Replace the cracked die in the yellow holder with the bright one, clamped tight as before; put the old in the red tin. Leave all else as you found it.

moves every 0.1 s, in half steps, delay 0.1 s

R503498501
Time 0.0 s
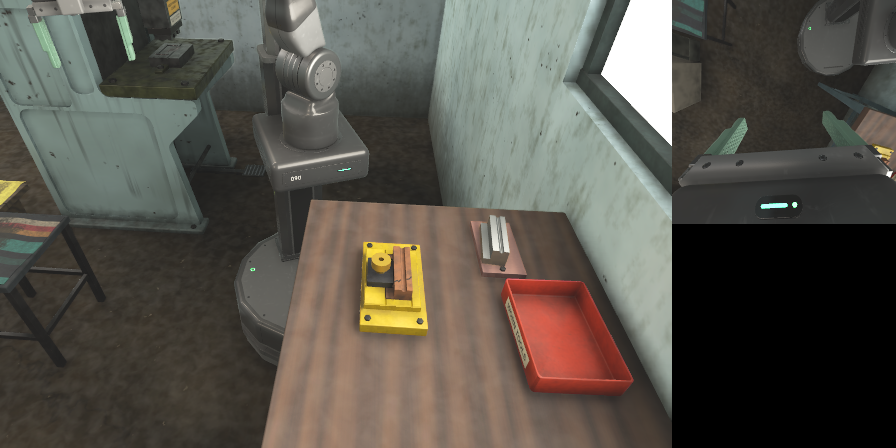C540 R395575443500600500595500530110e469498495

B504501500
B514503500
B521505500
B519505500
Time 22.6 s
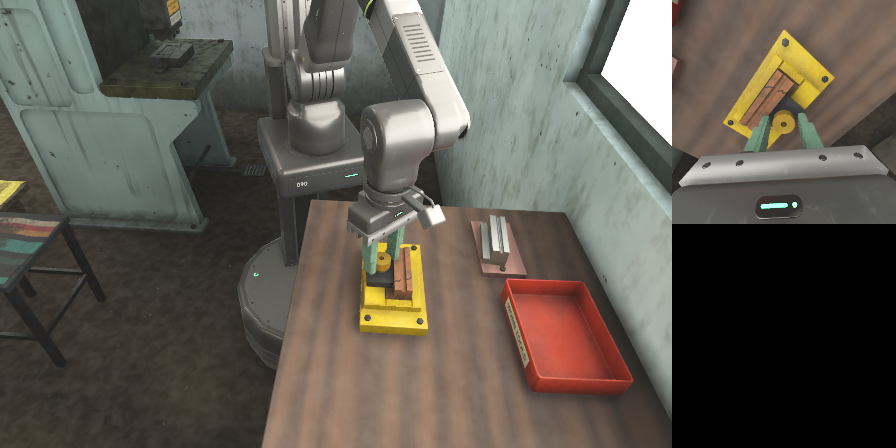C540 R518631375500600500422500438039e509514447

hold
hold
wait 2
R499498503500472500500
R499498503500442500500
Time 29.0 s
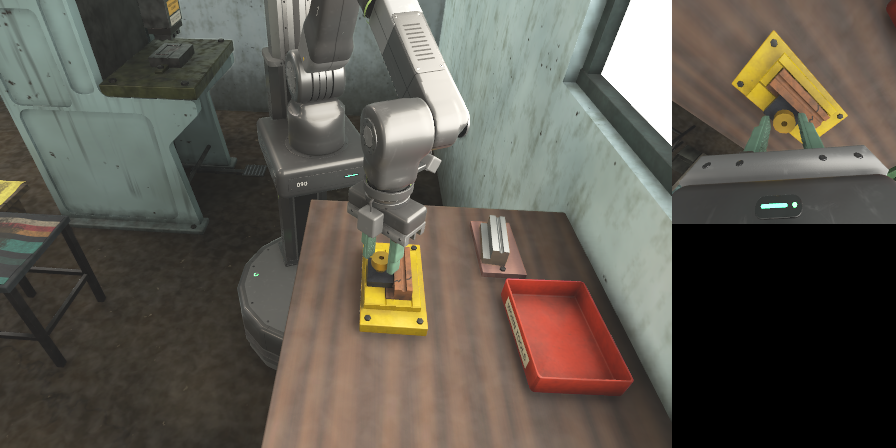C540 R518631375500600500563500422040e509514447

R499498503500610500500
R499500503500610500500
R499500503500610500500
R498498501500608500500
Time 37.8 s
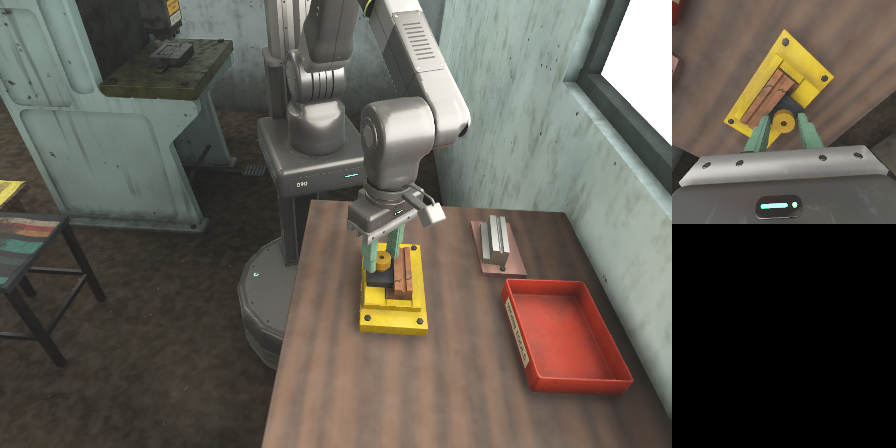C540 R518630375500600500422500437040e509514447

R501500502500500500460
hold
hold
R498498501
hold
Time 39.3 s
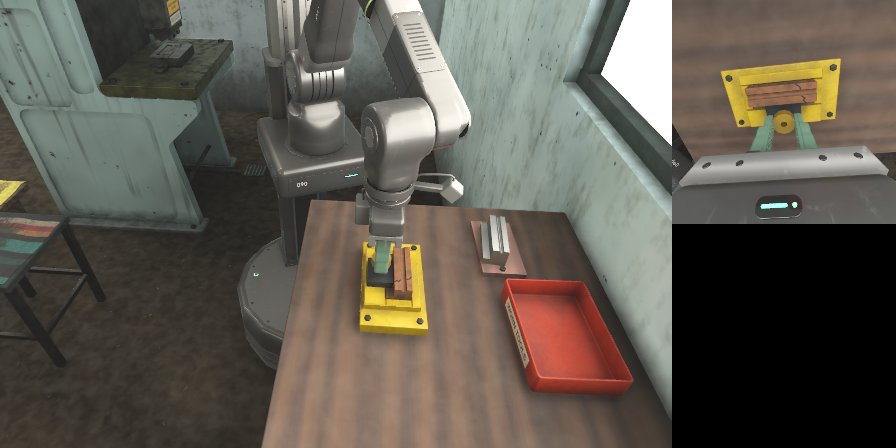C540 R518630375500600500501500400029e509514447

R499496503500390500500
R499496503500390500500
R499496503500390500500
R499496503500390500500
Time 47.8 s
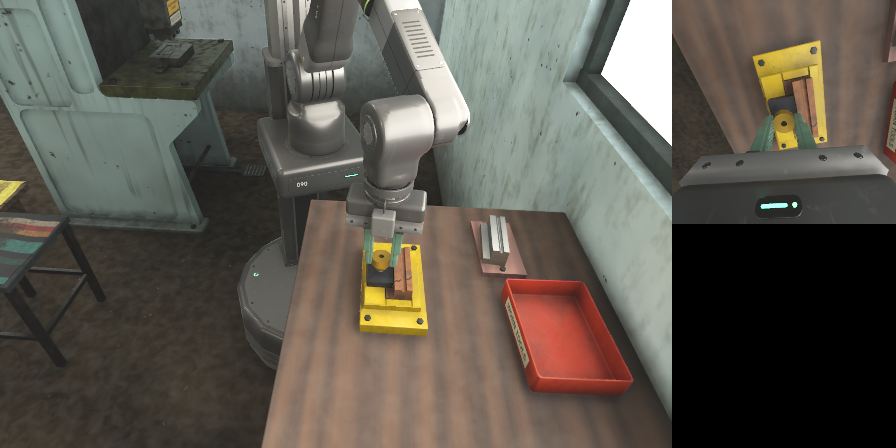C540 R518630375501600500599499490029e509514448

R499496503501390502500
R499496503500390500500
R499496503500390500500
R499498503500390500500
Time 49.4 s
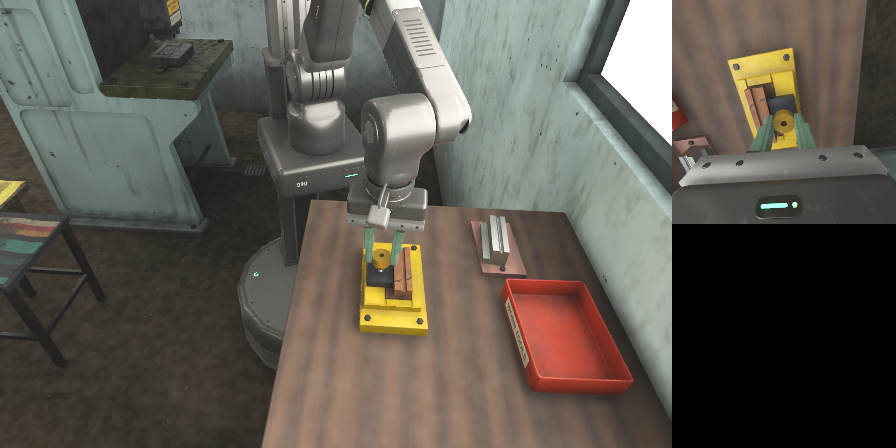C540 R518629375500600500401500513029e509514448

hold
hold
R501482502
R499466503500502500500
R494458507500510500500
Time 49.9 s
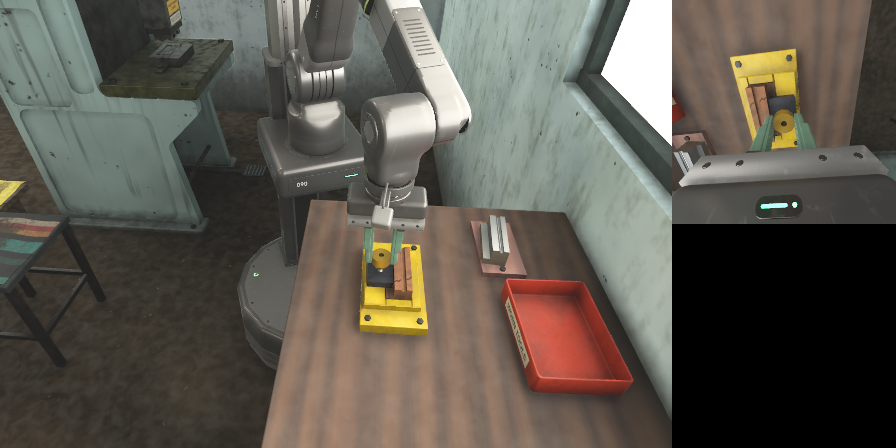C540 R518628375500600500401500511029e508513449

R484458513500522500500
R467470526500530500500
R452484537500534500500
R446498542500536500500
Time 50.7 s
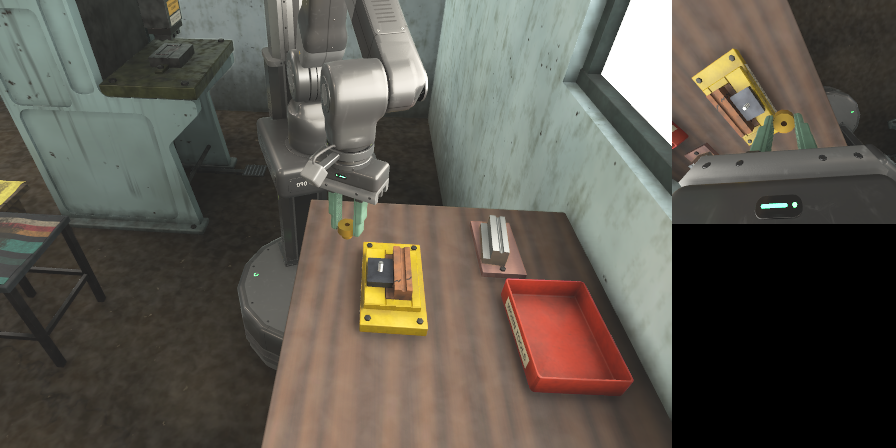C540 R504623386500600500414500551029e500507459

R489548509500536500500
R494550507500534500500
R498550505500528500500
R499544503500516500500
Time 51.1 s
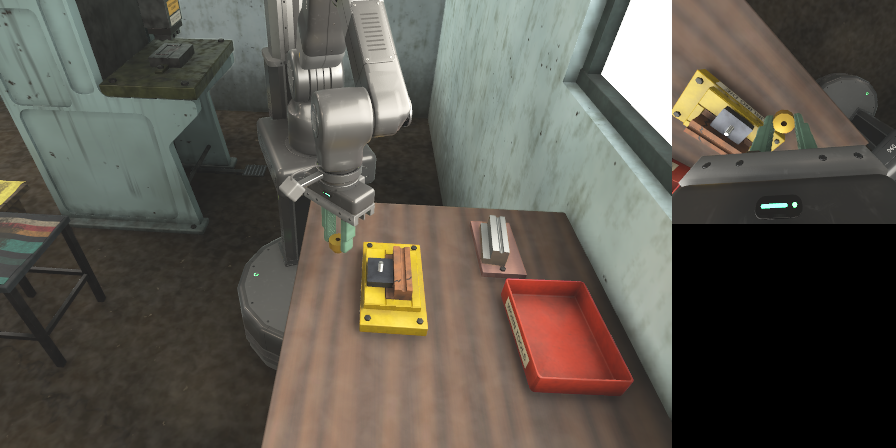C540 R501634388500600500431500573029e501509454

R499534503
R499520503
R501508502500500500521
R501502502
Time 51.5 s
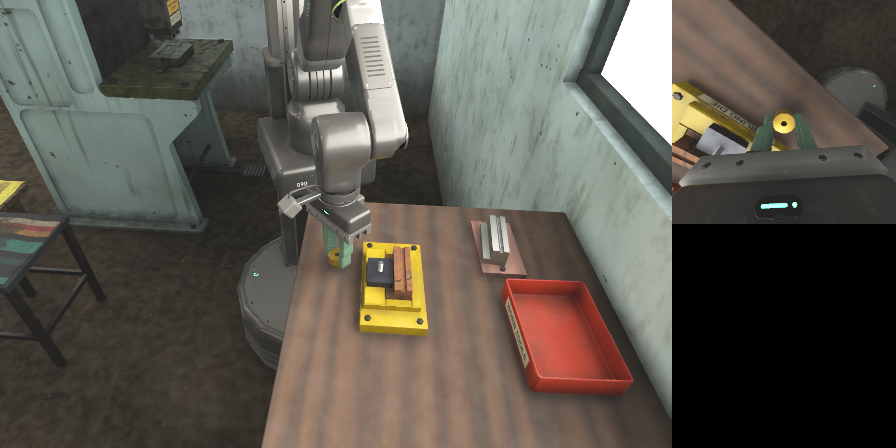C540 R501642389500600500437500577029e502512448

hold
hold
hold
hold
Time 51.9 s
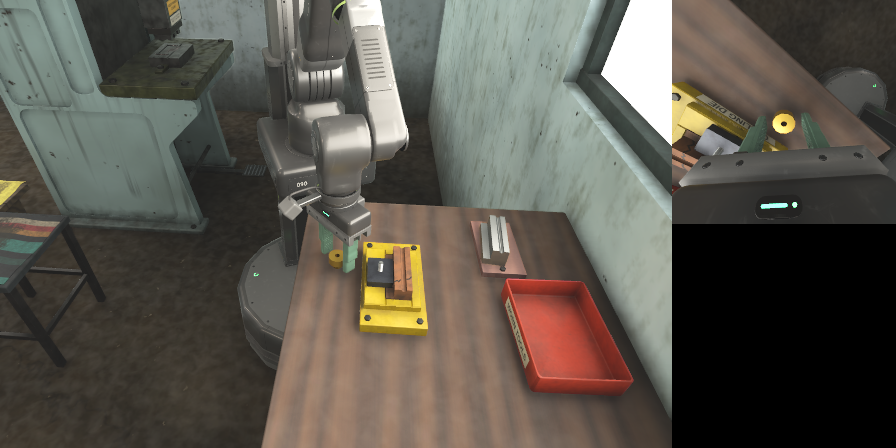C540 R501642389500600500437500577050e502513448

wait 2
R499482503
R499462503500500500524
R500450500500510500500
R504446498500522500500
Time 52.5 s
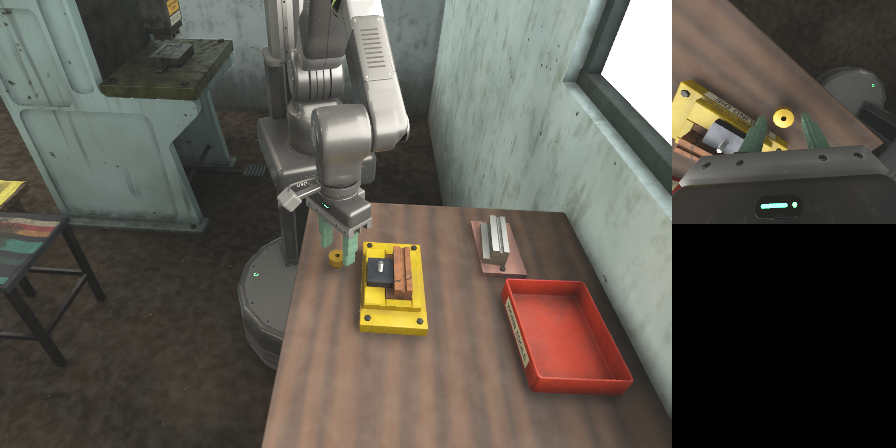C540 R501636389500600500439500579060e501510452

R510448494500532500500
R519454488500536500500
R530468479500538500500
R540478471500538500500
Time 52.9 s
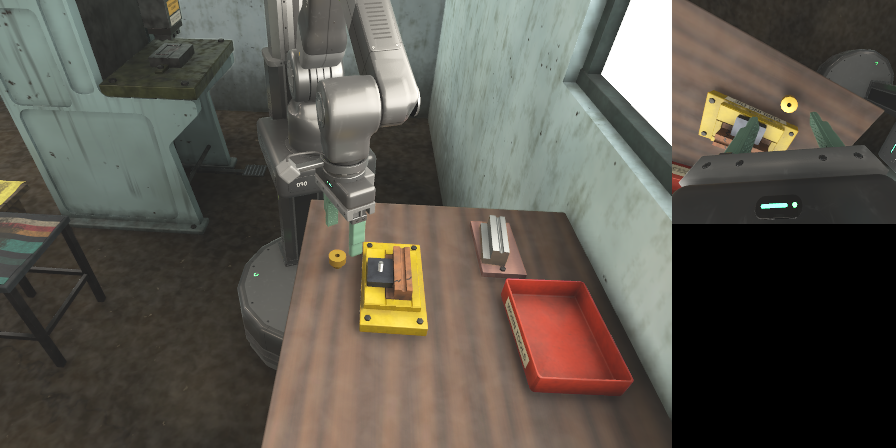C540 R504627386500600500458500591074e501508456

R545488467500538500500
R545498467500538500500
R542508470500538500500
R535514475500536500500
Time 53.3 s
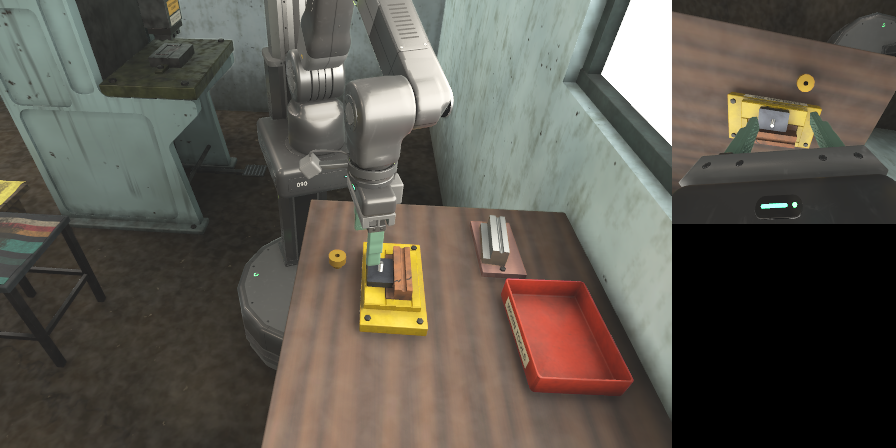C540 R514626378500600500490500600074e506511451

R524528484500530500500
R512540493500524500500
R505542496499514498500
R500536500
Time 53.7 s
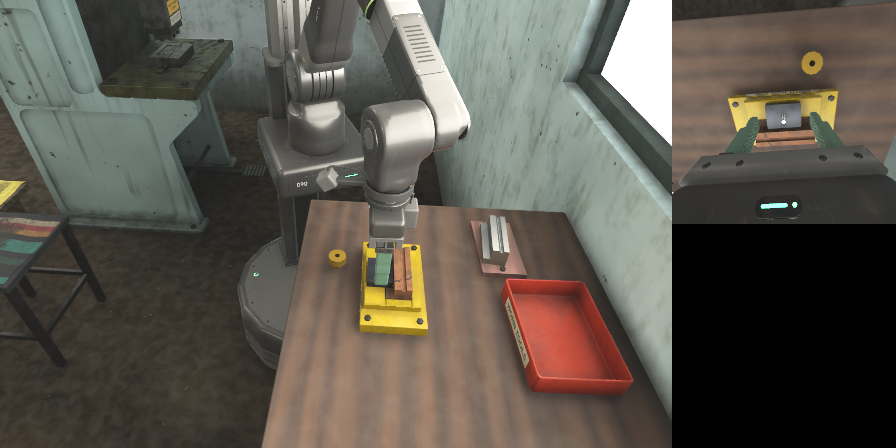C540 R518634375500600501508499600074e509516446

R499522503
R499510503
R499502503
hold
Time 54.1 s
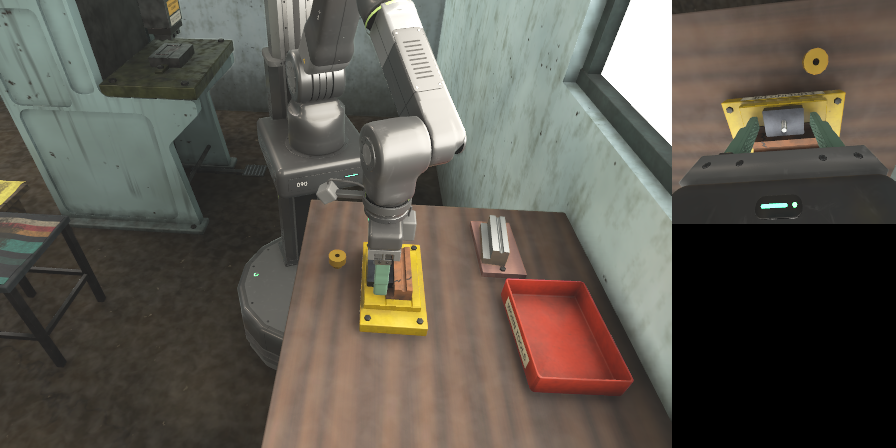C540 R518637375501600500508499600074e510517444

R499498503498500501460
R501498502498500501460
R501498502500500500460
hold
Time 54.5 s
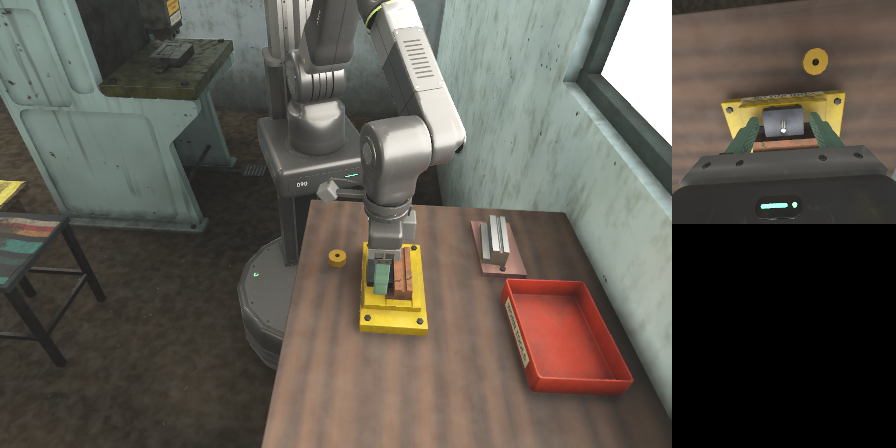C540 R518637375500600500508500600072e510517444

R498500501500500500460
R499500503500500500460
R499500503500500500490
R499500503500500500490
R499500503500500500490
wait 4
R500484500
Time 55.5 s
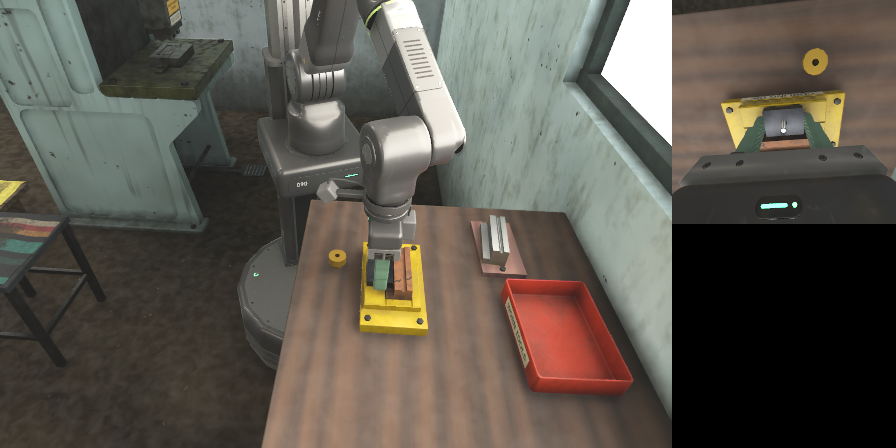C540 R518637375500600500508500600055e510517444

R500466500
R499450503
R496444502
R482446492
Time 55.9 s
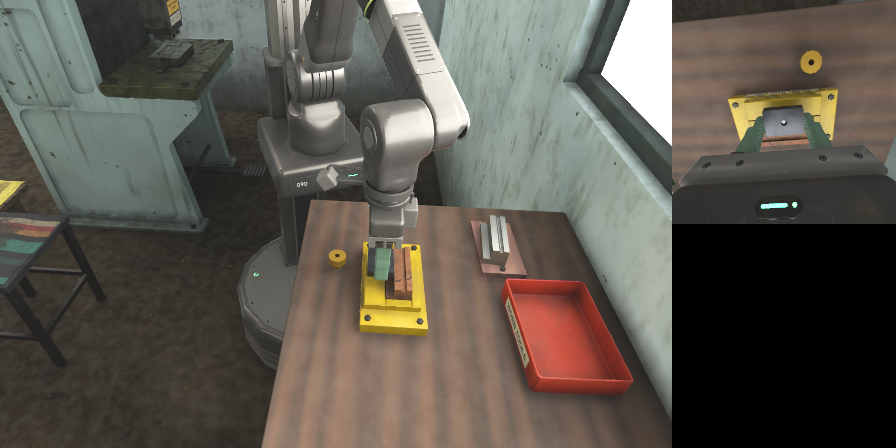C540 R518630375500600500508500600055e509514447

R462456485
R436480476
R423508471
R438540475
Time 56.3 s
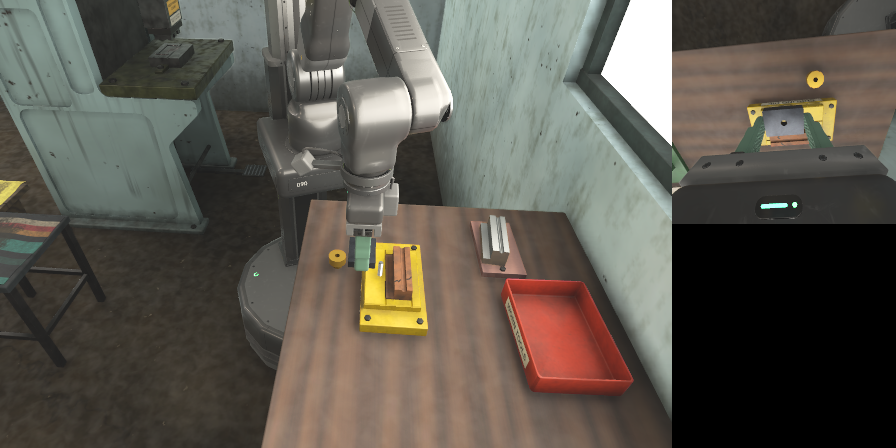C540 R508623371500600500508500600055e504512449

R464560486
R486570497
R496568502
R501556502
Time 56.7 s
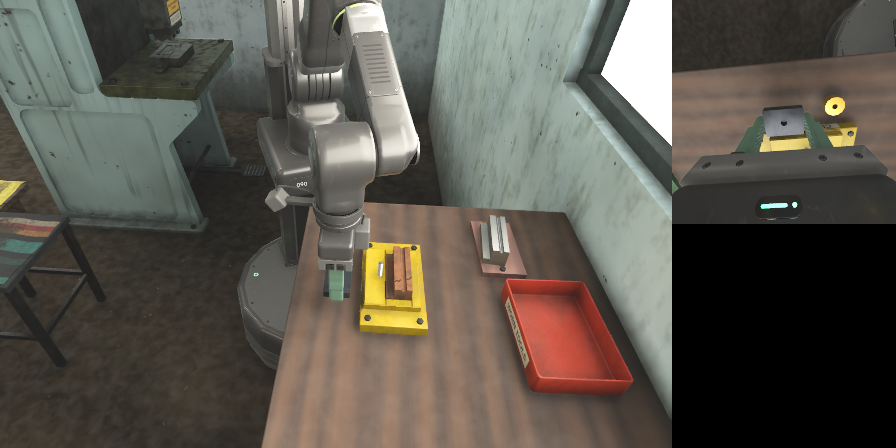C540 R501637368500600500508500600055e502518440

R501538502
R501520502
R499510503500500500519
hold
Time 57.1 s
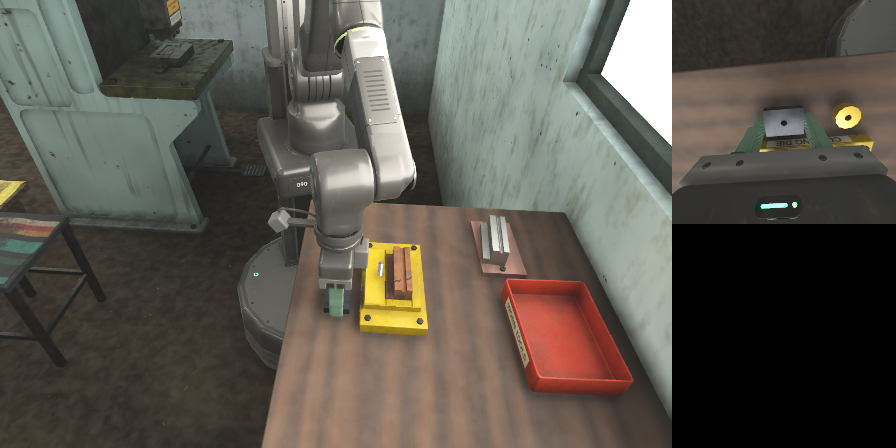C540 R501645368500600500508500600055e503522435

hold
R501500502
hold
hold
hold
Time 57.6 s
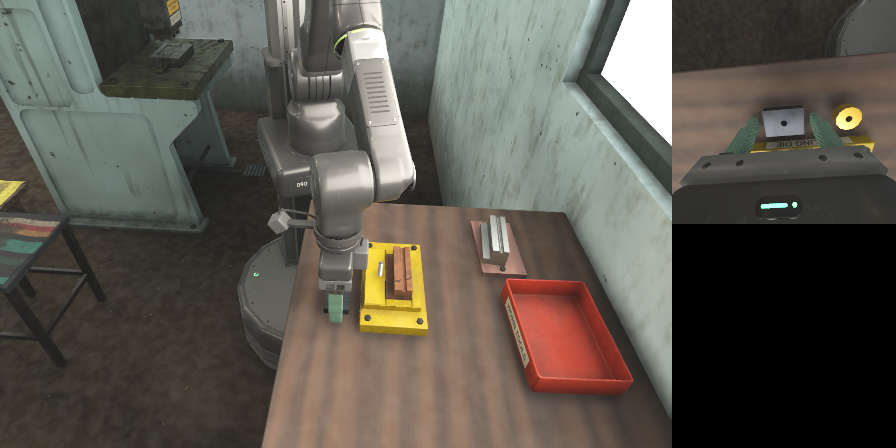C540 R501645368500600500508500600074e503522435

R501484502
R501466502500500500536
R501444502
R503430503
R520430507
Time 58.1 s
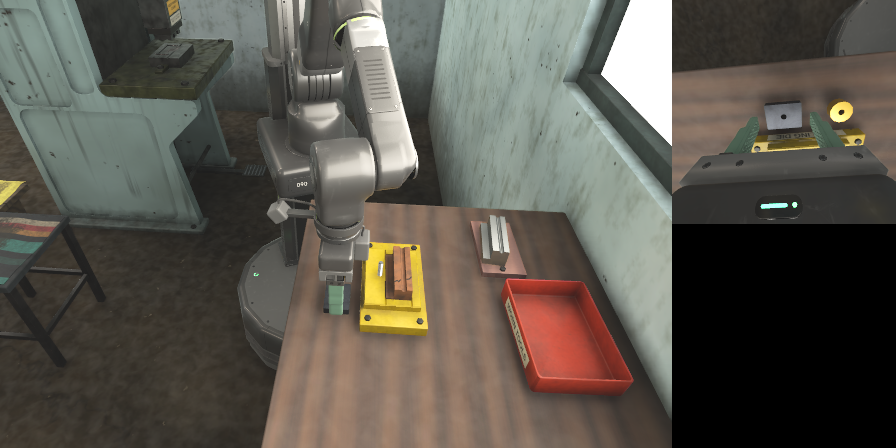C540 R501638368500600500508500600074e502519438

R541438511
R568458518
R585480524
R587500523
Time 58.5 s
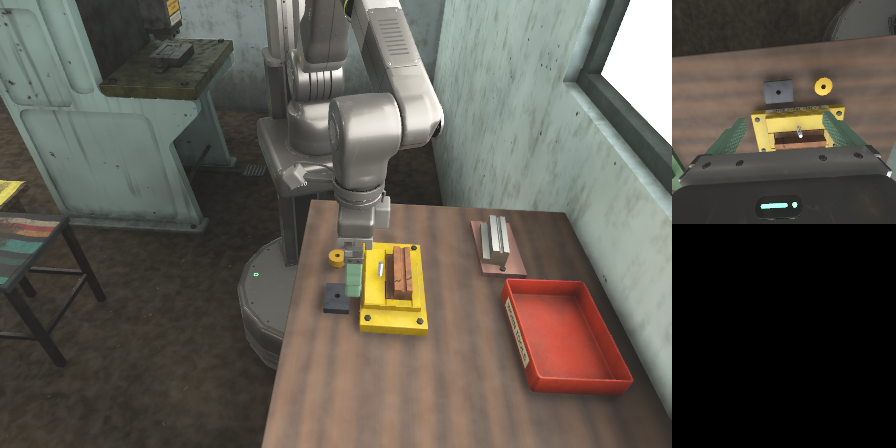C540 R512625371500600500508500600110e507514447

R576514521
R549532515
R525546507
R508542503
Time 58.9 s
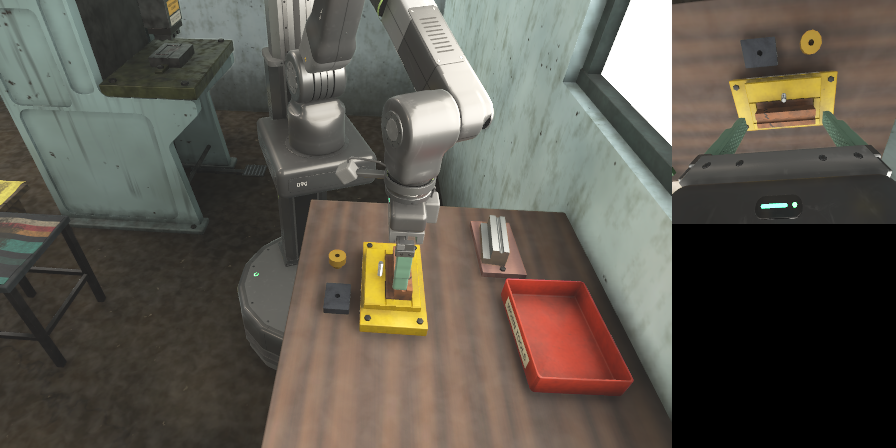C540 R526630374500600500508500600110e513516446

R502530504
R499516503
R498508501
R498504501
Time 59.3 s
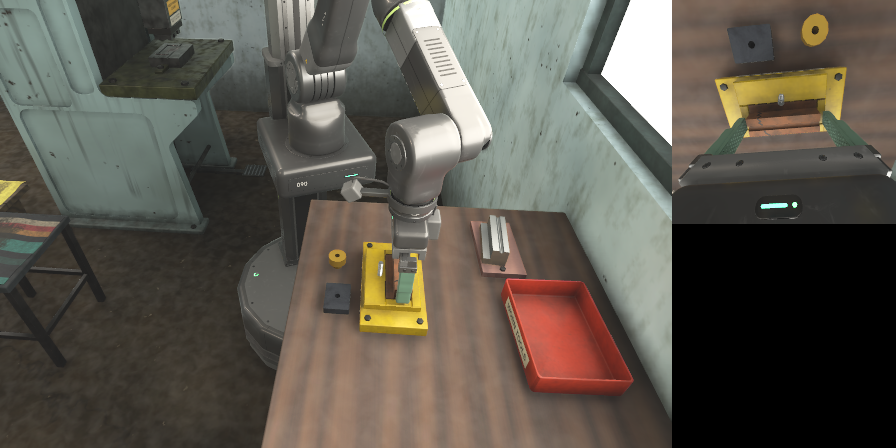C540 R527636375500600500508500600110e514518444

hold
hold
R499498503500500500460
R499498503500500500460
R499498503500500500460
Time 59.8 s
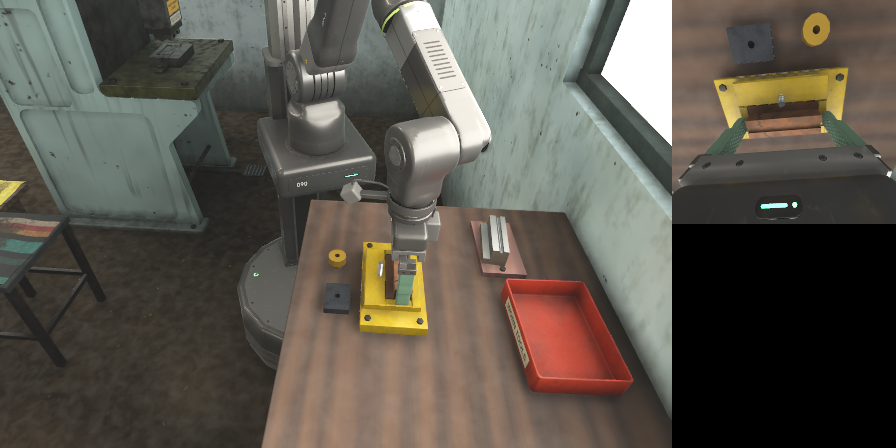C540 R526637375500600501508499600110e514518444

hold
R501498502500500500460
R500498500500500500490
R498498501500500500490
R498498501500500500490
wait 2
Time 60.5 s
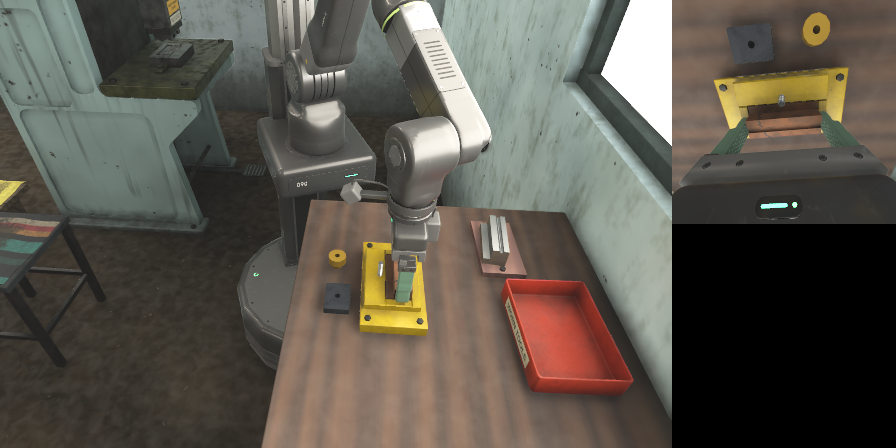C540 R526637375500600501508499600099e514518444

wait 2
R499482503
R499466503
R501446502
R504432498
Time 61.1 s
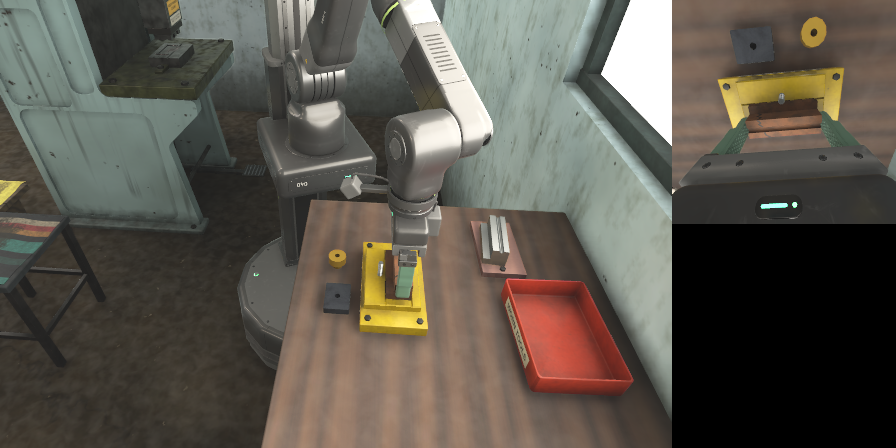C540 R526633375500600501508499600099e513517445

R524436490
R548450480
R573470468
R590484461498498501500
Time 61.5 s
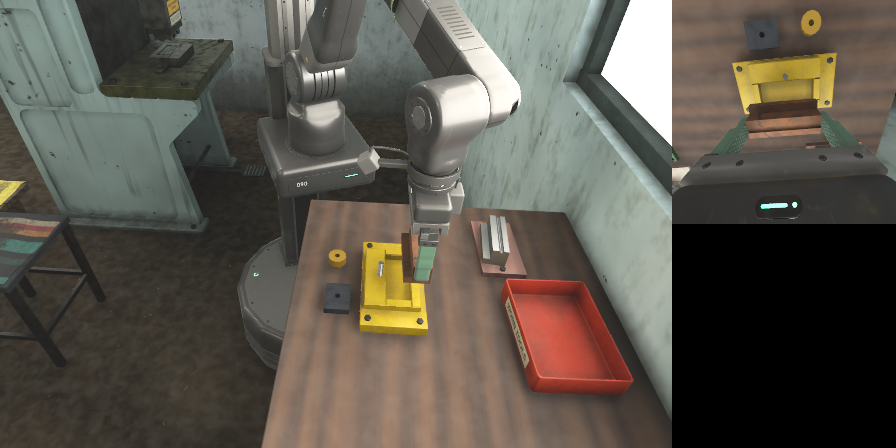C540 R536621370500600501508499600099e516516448

R596492459
R596492459499498498500
R596492459
R596494459
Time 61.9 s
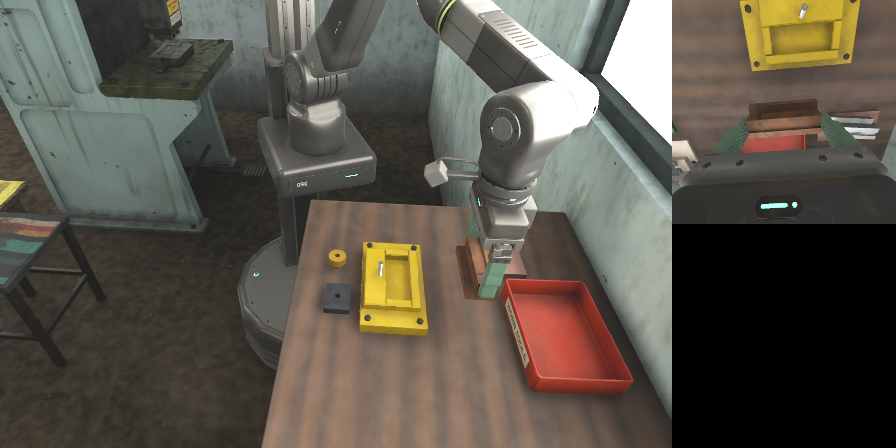C540 R555620362500600501507499600099e524523442

R594494460
R590496461497498499500
R579502466
R564508472500498500500
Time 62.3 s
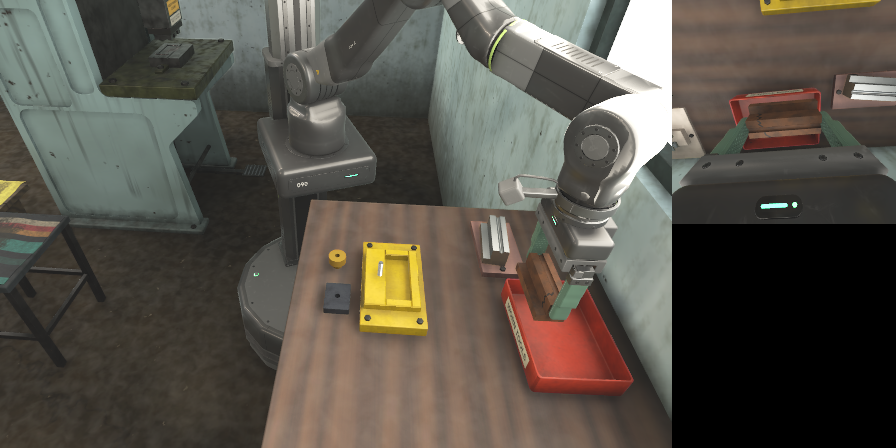C540 R575621353500600500506500600099e536536435

R538514482
R516520491
R502512499
R499502503
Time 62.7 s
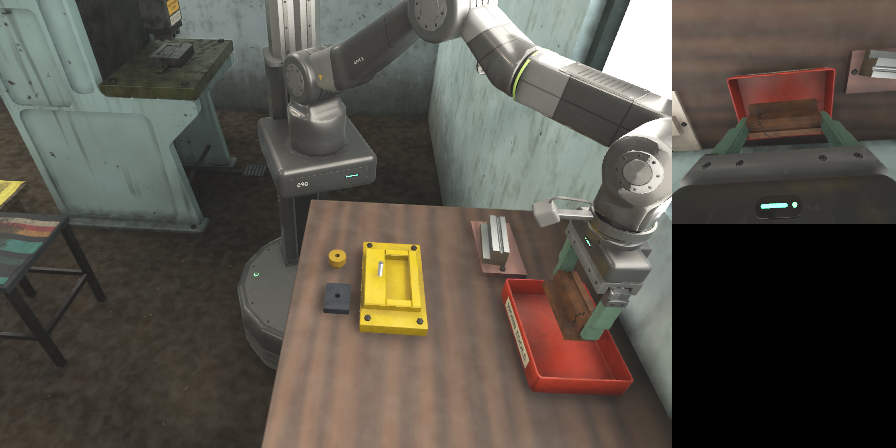C540 R583626349500600500506500600099e543547431

R497496503
R496496502
hold
hold
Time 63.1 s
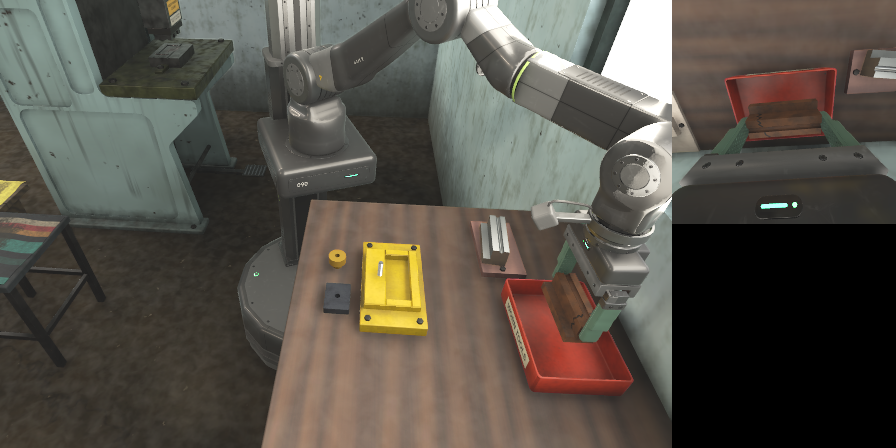C540 R583626349500600500505500600099e543547430

hold
hold
R496492502
hold
R496492502
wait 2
R497510499
R497530497
R497548499
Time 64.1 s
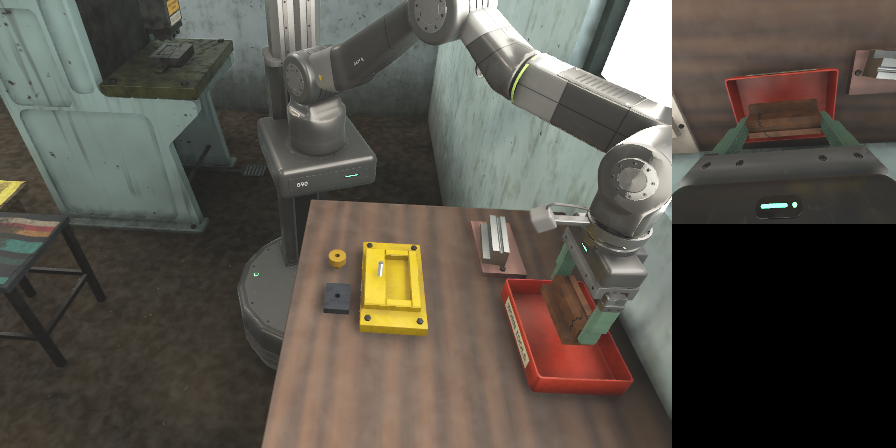C540 R583628349500600500505500600099e543548430

R498550501
R499538503
R498522501
R496510502
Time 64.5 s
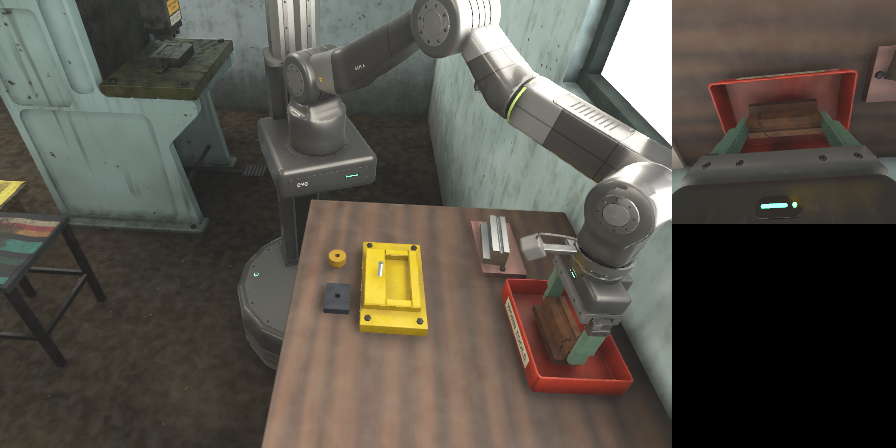C540 R583640348500600500505500600099e544552428

R496506502499500498512
hold
hold
hold
